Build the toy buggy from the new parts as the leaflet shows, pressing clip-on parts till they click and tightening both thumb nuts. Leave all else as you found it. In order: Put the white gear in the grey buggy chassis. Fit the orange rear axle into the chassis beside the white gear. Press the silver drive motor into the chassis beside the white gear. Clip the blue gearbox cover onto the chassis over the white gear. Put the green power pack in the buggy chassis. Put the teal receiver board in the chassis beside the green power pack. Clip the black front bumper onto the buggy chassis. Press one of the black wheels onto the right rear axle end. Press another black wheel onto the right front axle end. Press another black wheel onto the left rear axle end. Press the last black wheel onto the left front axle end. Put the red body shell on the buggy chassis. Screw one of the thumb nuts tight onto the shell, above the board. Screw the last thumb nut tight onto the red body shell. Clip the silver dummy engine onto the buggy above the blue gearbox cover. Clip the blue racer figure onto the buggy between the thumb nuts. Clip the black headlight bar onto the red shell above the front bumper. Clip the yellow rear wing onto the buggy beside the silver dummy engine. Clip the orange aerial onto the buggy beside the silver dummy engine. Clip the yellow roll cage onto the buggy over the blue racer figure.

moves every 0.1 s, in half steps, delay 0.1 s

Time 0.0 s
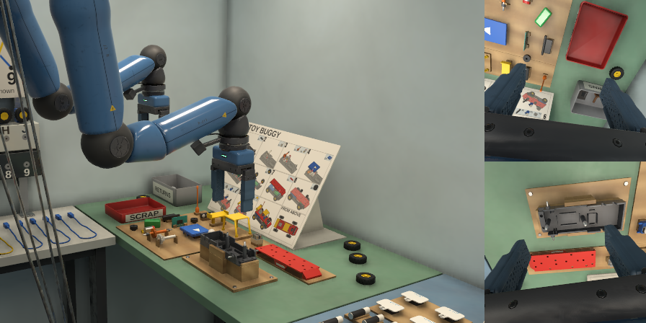C513 R495601600500600500436500577094e436555548 L437585699500600500436500577094e382550646

hold
B502496499
B508486495
B516473491
B522462488
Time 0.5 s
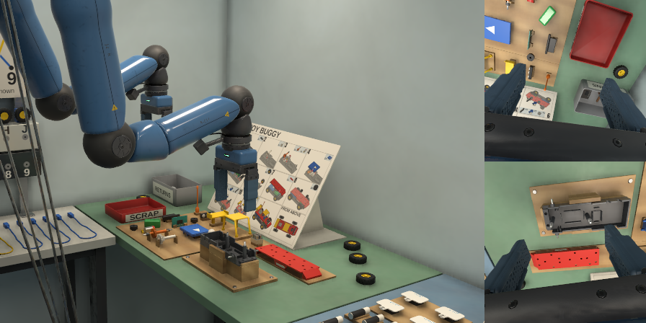C513 R498600598501600500437501577094e439555547 L441585697501600500437501577094e385550645

B526455485
B528451483
B527453484
B523459487
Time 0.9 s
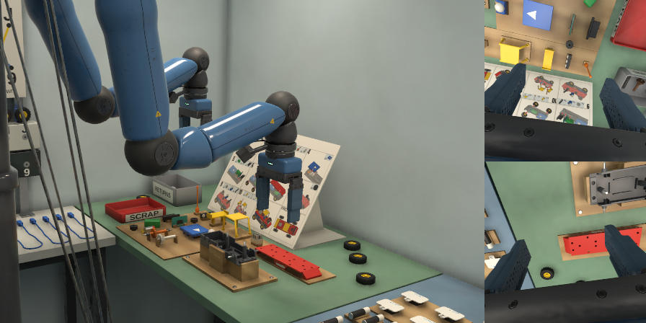C513 R524602583500600500440500580094e458555536 L471585685500600500440500580094e409550637

B517469490
B510482493
hold
hold
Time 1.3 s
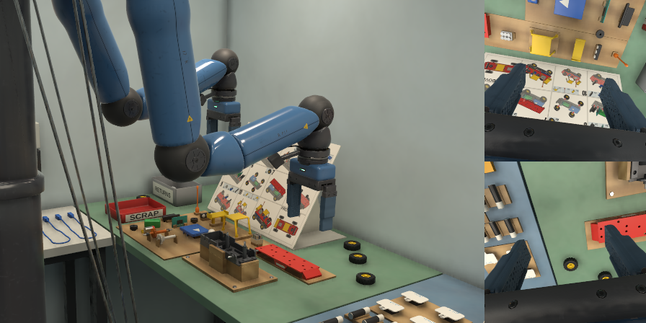C513 R537602574499600500443499582094e472555528 L487585677499600500443499582094e427550630

hold
hold
hold
hold
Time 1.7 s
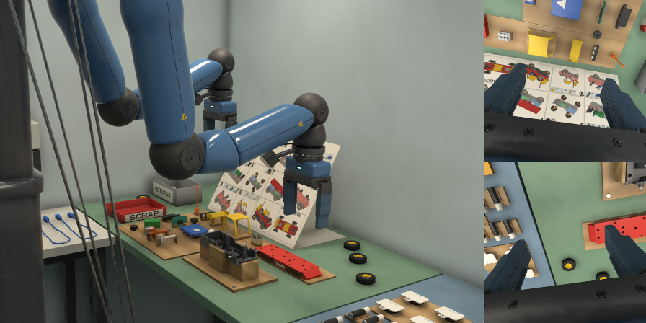C513 R535601575500600500443500582094e472555528 L485585678500600500443500582094e426550630

hold
hold
hold
hold
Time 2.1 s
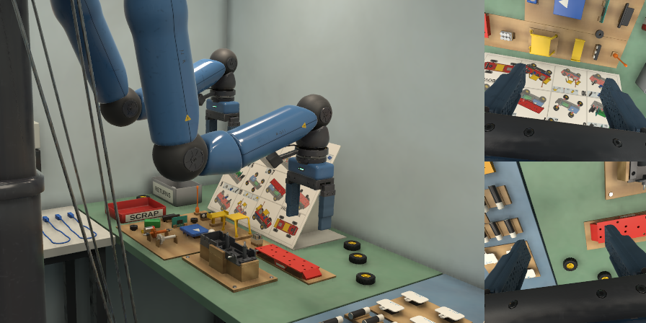C513 R536601574500600500443500582094e472555527 L486585678500600500443500582094e427550630

R508478489506504489500 L487518488495500496460
R519454474511506478500 L474536471492500494460
R524434461517508470500 L459552457489500492460
R529420454521510466500 L450562450486500489500
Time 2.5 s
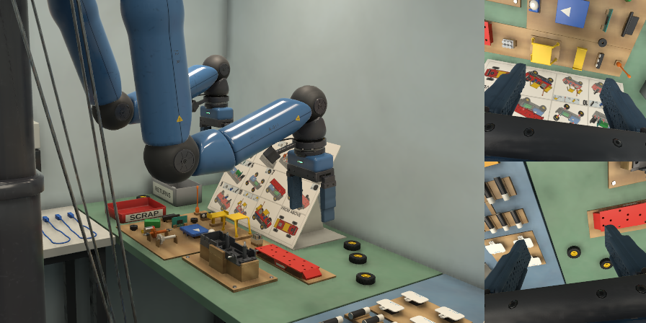C513 R538594571511599506445501584094e469556525 L482590674503600496443505582094e423551627

R529414451523512462500 L447566448484500488500
R528416456522512464500 L447568448484500488460
R523432465517508470500 L448568449484500488461
R520454477513506480500 L448568449484502488500
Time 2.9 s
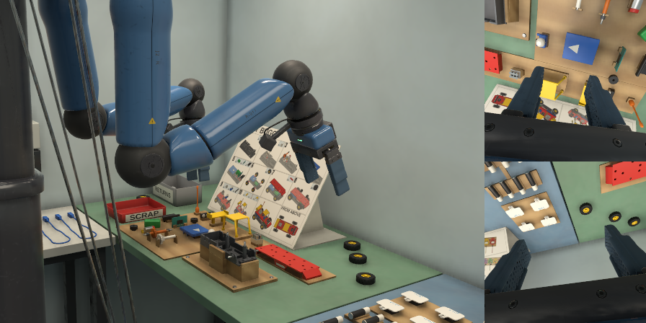C513 R544576561538590520453501588094e458556518 L470606662512598483444520580045e409555617

R512476487507504488500 L449568447484502488500
L451568449484500488500
L453566453484500491500
L458562459486500492500
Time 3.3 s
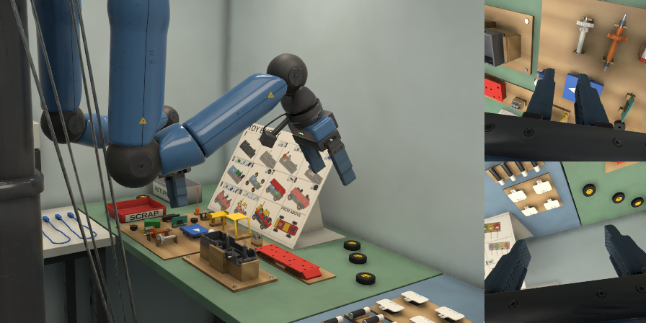C513 R546571559545586523455500589094e454556517 L459621651520594471447535577028e399556606

L474554475492500494500
L488542489
L497522498
L500506500
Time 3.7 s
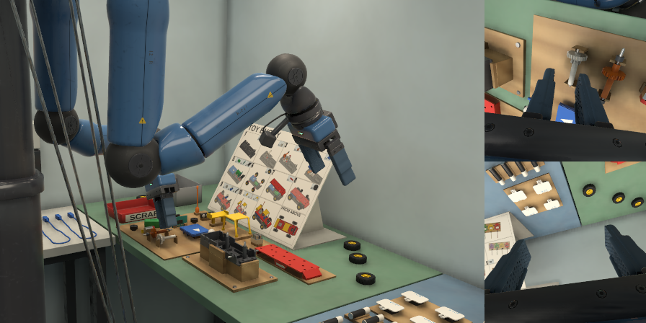C513 R546572559545586523455500589094e454556517 L454632646523591466448541575028e396556603

hold
hold
hold
hold
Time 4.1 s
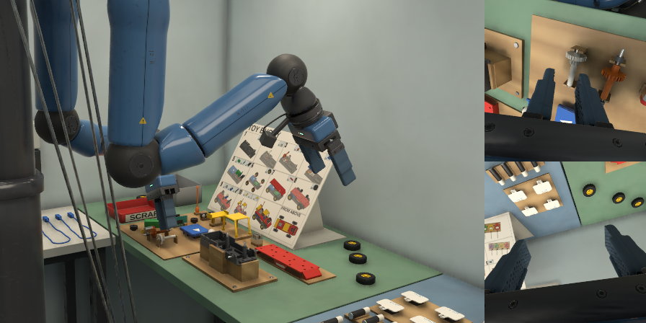C513 R546572559545586523455500589094e454556517 L454632646523591466448541575028e396556603

L502514501
L503528500500498500500
L501530498
L500524500
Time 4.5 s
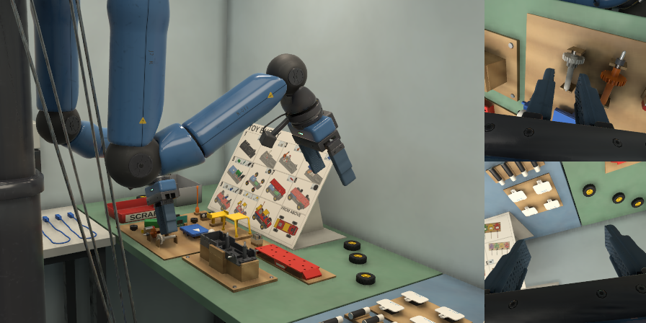C513 R546572559545586523455500589094e454556517 L454636646524591466448541575028e397556604

L500514500
hold
hold
L498498499500500500472
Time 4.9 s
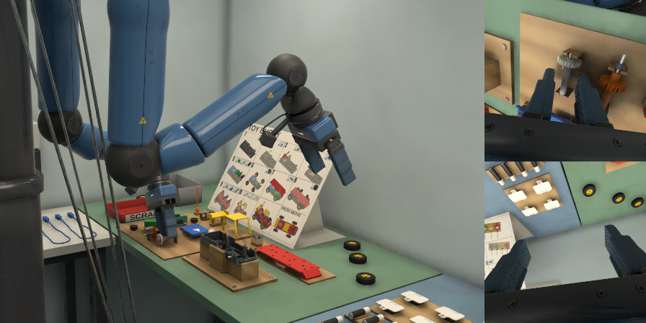C513 R546572559545586523455500589094e454556517 L454639646524591466448541575028e398556605

hold
L500500500
hold
hold
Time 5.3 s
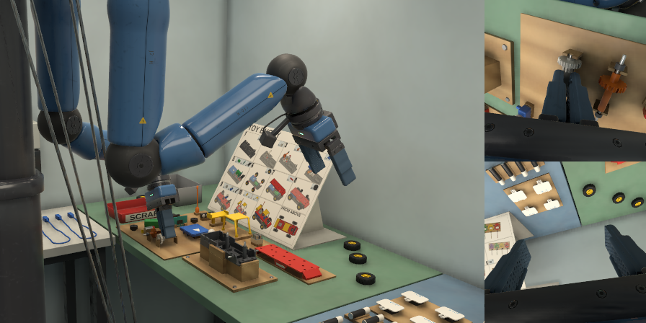C513 R546572559545586523455500589094e454556517 L454638646524591466448541575007e398556604

hold
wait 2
L500482500
L500464500
L502458497
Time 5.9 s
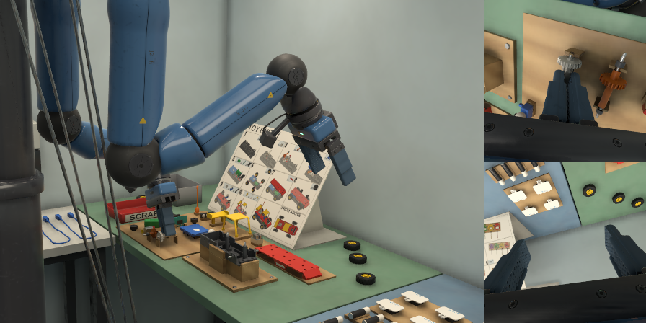C513 R546572559545586522455500589094e454556517 L454636646524591467448541575006e397556604

L510456490500500500500
L535460473
L559468454
L573472442
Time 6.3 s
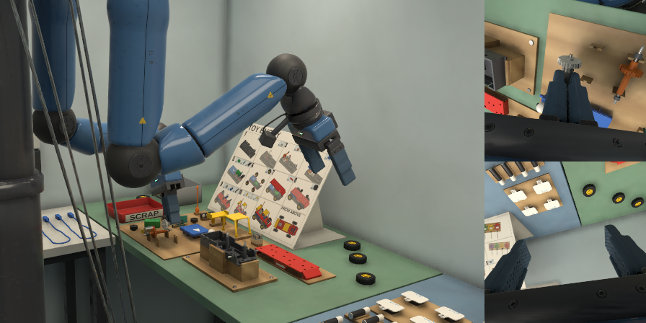C513 R546572559545586522455500589094e454556517 L459627642523592467447540575006e395556602

L578474438
L578474438
L578474438
L577472440
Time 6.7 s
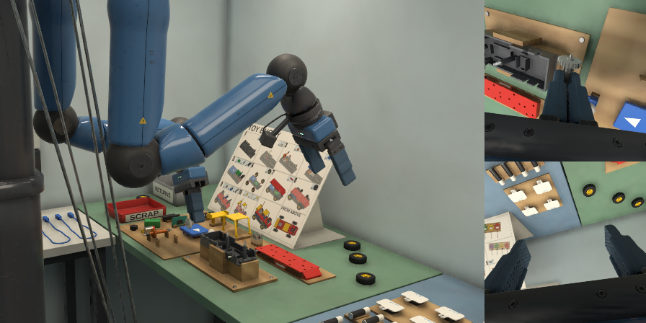C513 R546572559545586522455501589094e454556517 L476621628523592467447540575006e395556605

L569478444
L547498463
L525520484
L509526494
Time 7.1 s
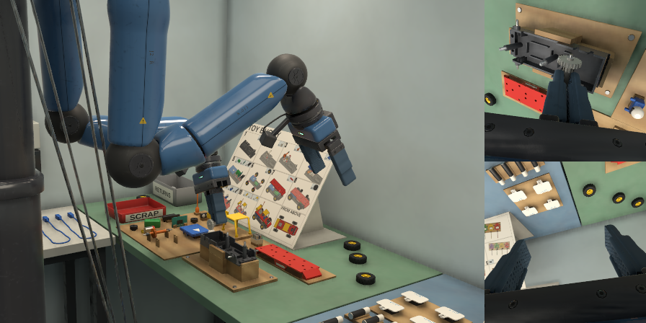C513 R546572559545586522455500589094e454556517 L489619618523591467448540575006e400556608

L501520498
L500510500
hold
L500500500
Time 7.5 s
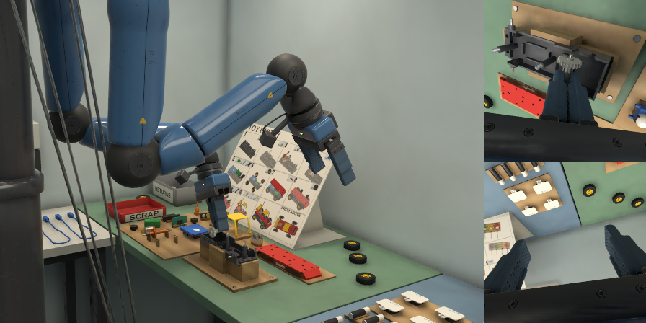C513 R546572559545586522455500589094e454556517 L489623618524591467448541575006e402556609

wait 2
L500504500
L498510499
L498510499
L500510500
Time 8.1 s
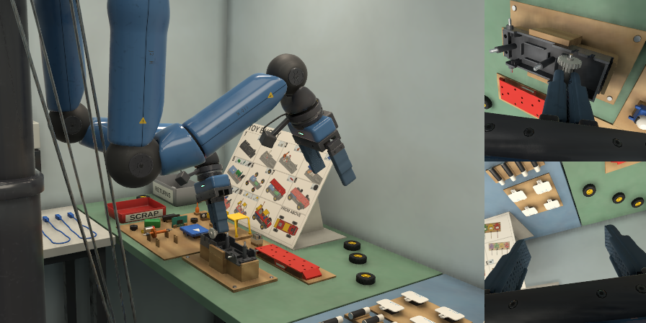C513 R546572559545586523455500589094e454556517 L489624618524591467448541575006e402556609

L500510500
L500510500
L500510500
L500510500
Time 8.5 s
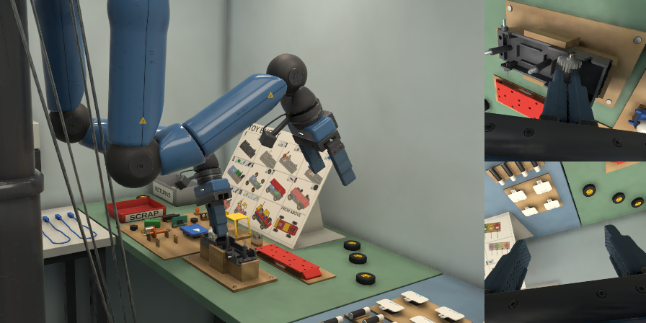C513 R546572559545586523455500589094e454556517 L489626618524591467448541575006e402556609

L500510500
L500510500
L500508500
hold
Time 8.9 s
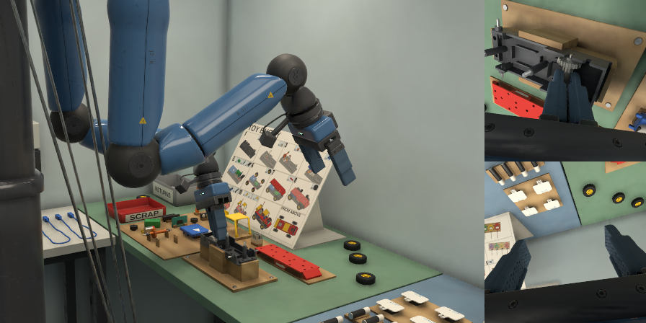C513 R546572559545586523455500589094e454556517 L489629618524591467448541575006e403556609

hold
L500502500502500501510
L500502500502500501508
hold
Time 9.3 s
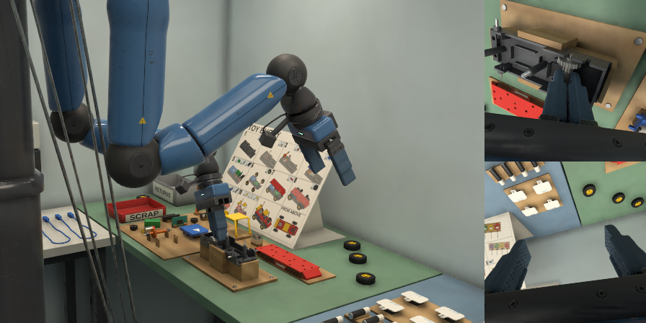C513 R546572559545586523455500589094e454556517 L489629618523591467447540575006e403556609

hold
hold
hold
hold
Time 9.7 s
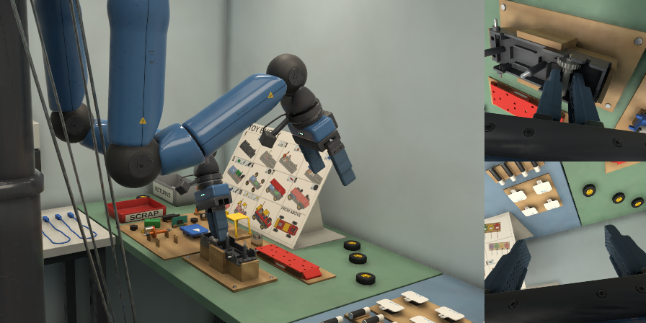C513 R546572559545586522455500589094e454556517 L489629618523592467447540575015e403556609

hold
L495484504
L492470511
L489464514
L486464515501504498500
